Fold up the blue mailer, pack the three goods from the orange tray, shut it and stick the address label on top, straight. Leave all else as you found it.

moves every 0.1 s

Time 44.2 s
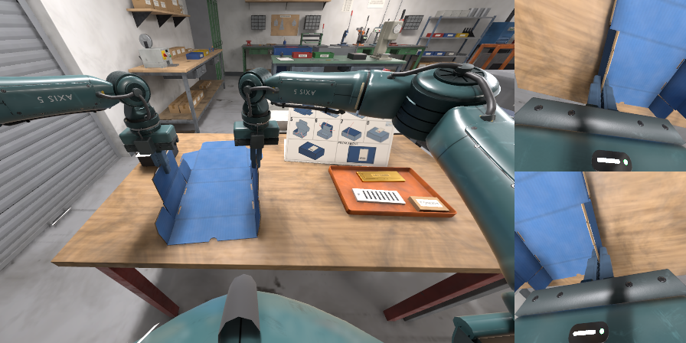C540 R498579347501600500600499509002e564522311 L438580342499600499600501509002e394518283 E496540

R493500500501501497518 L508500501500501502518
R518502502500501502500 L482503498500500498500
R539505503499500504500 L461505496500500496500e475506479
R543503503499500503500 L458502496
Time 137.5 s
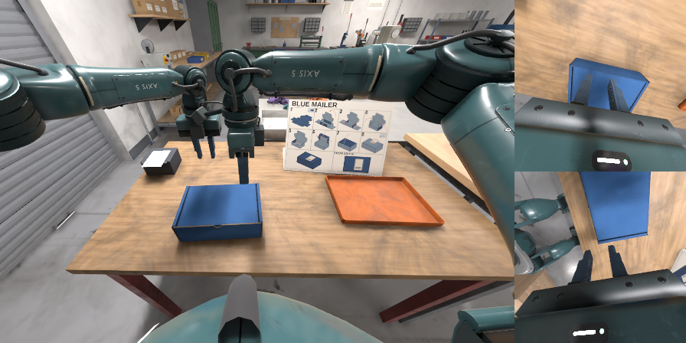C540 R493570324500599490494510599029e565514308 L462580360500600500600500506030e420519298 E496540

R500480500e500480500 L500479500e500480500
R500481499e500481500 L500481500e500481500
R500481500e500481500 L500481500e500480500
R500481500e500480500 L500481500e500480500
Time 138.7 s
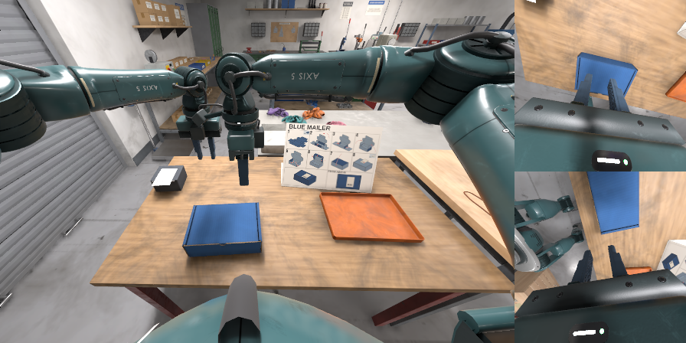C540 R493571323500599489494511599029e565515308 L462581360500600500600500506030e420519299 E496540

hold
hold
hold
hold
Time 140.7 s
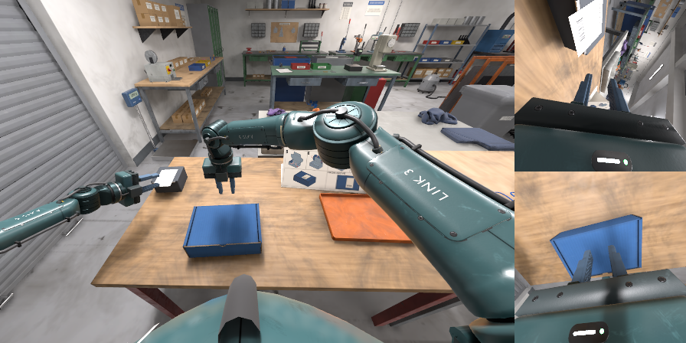C540 R475609349500600500600500506029e536534310 L403615372540536584513407534030e376567257 E496540

R500499499 L483511504511480495500
L482511504511480496500
L484508502508484498500
L490505500
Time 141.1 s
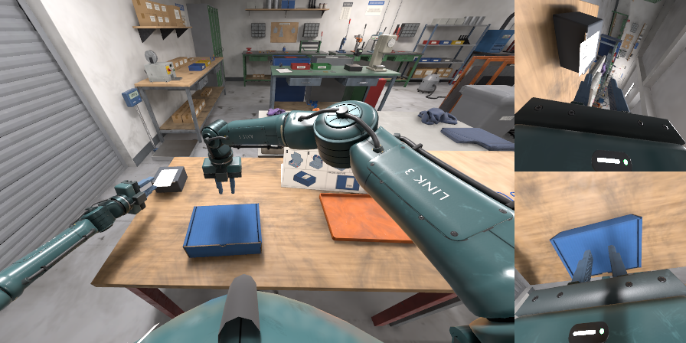C540 R475609349500600500600500506029e536534310 L395620374517522596500402522030e384586249 E496540

L497500501502498500500
hold
hold
hold
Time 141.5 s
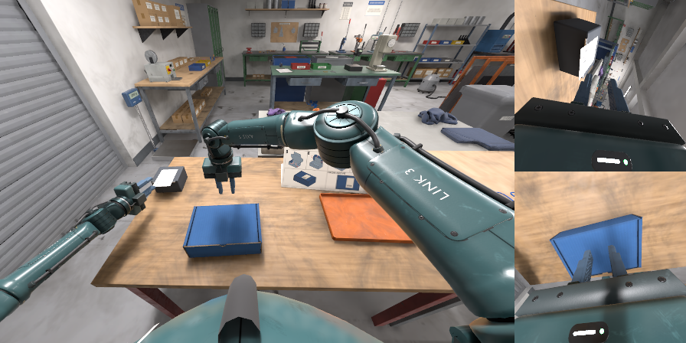C540 R475609349500600500600500506029e536534310 L395620374515520597499402520030e385588248 E496540

hold
hold
L500509503500500500488
L501519508
L502524516500499500500
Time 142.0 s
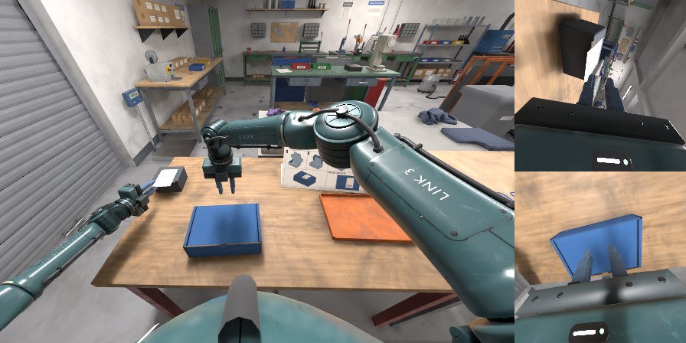C540 R475609349500600500600500506029e536534310 L395625377515520597499402520018e388591251 E496540

L502524521
L503516521
L503507517
L502501512500500500482
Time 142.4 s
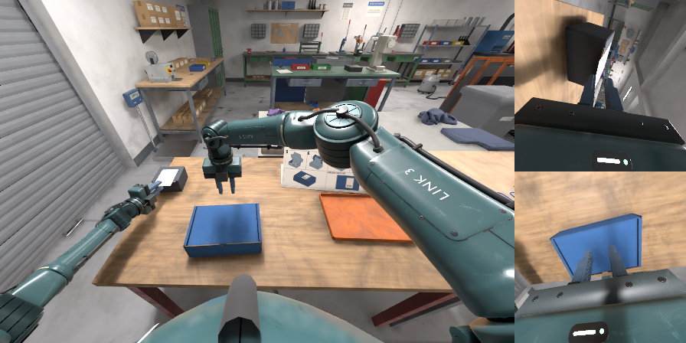C540 R475609349500600500600500506029e536534311 L395631383514520597499402521018e395594260 E496540

hold
hold
hold
L502503504
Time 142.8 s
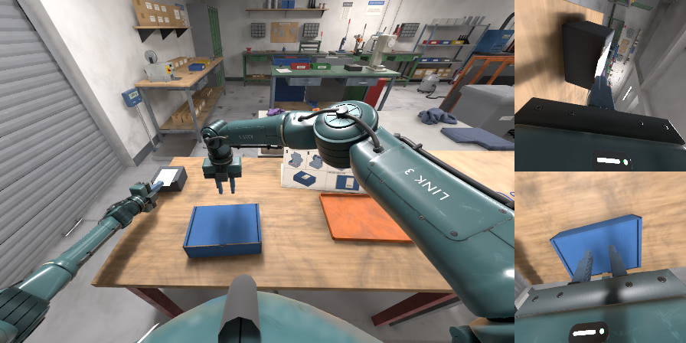C540 R475609349500600500600500506029e536534310 L396630385514520597499402520000e396593261 E496540

hold
hold
hold
L498498495
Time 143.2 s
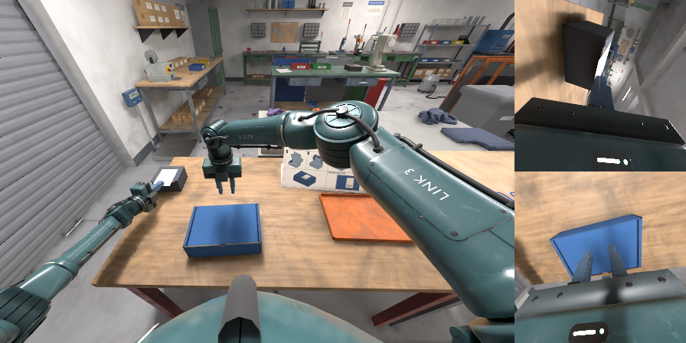C540 R475609349500600500600500506029e536534310 L396630385514520597499402520000e397594262 E496540

L497496489
L496497484
R500500500 L497499484500500500524
L498503488
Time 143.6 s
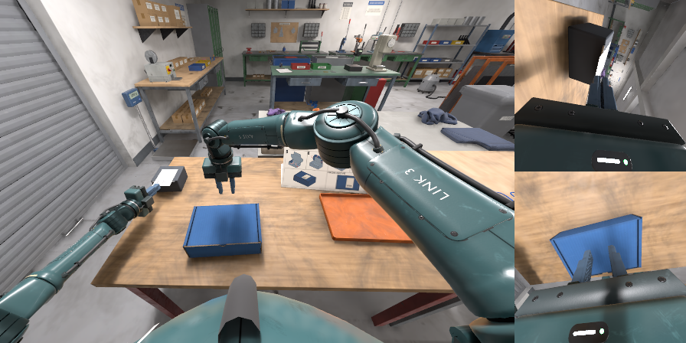C540 R475609349500600500600500506029e536534310 L395630378514520597499402521007e393594255 E496540

L499506494
L500506498
L500504500
L500502501
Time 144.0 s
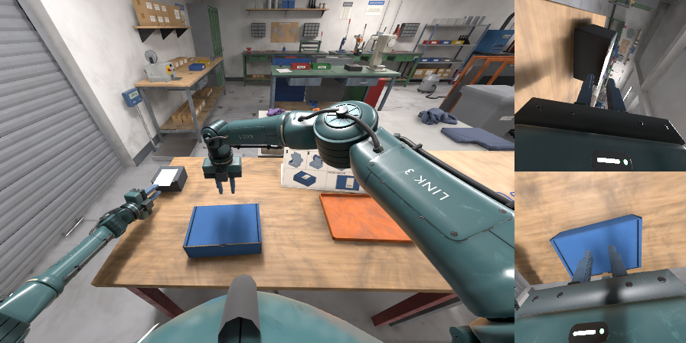C540 R475609349500600500600500506029e536534310 L394632377514520597499402521024e394595254 E496540

L500501501
hold
hold
hold
L501500507
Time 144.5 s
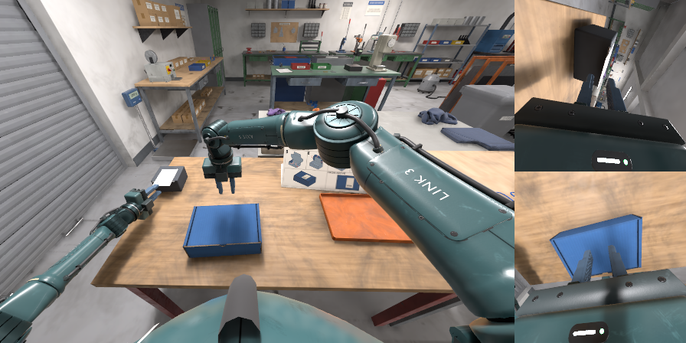C540 R475609349500600500600500506029e536534310 L394632378514520597499402521024e394595254 E496540

L502500513
L503499516
L502499514
L501498510
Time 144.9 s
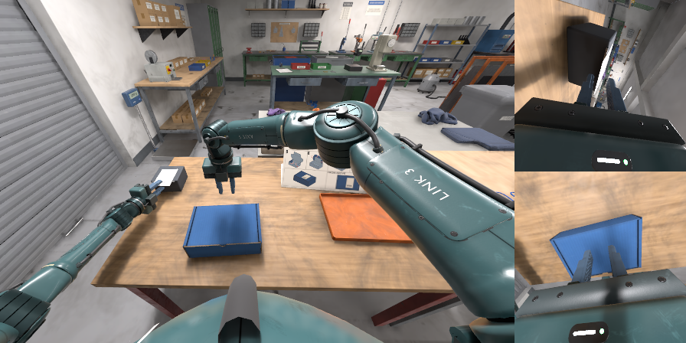C540 R475609349500600500600500506029e536534310 L396632384515520597499402521024e397594261 E496540

L501497505
L500498502
hold
hold
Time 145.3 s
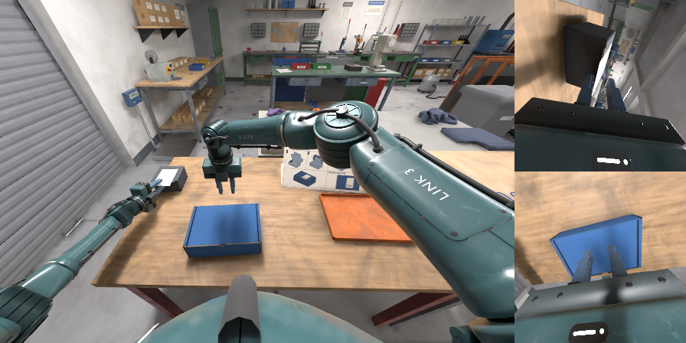C540 R475609349500600500600500506029e536534310 L396631385514520597499402521024e397593262 E496540

L500500500500500500476
hold
hold
hold
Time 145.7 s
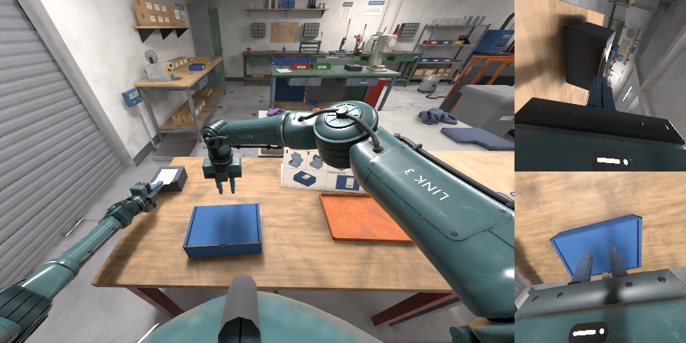C540 R475609349500600500600500506029e536534310 L396631385514520597499402521000e397593262 E496540

hold
hold
hold
hold
L500496499
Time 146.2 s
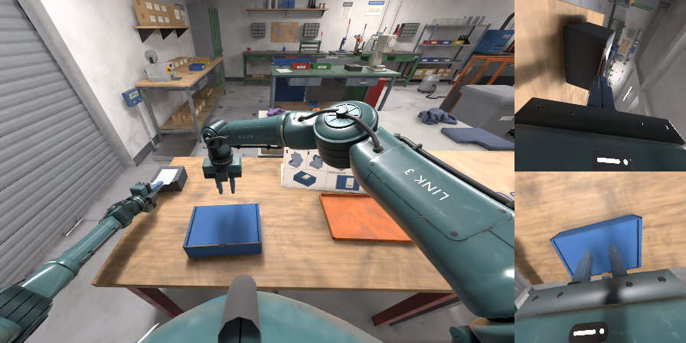C540 R475609349500600500600500506029e536534310 L396631385514520597499402521000e397593262 E496540

L500491498
L500485495
L500478493
L500470490
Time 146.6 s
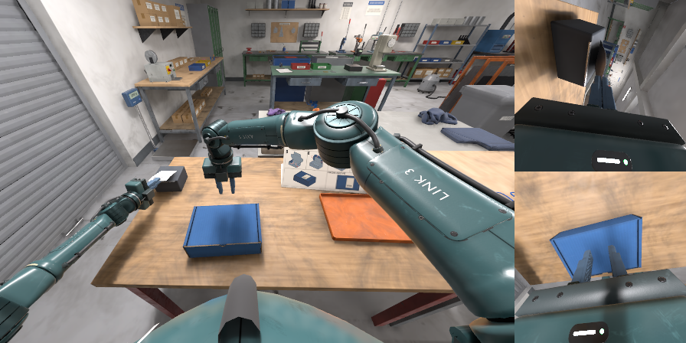C540 R475609349500600500600500506029e536534310 L396623383514520597499402521000e392591259 E496540

L502465484
L509471468
L518483452
L525488444
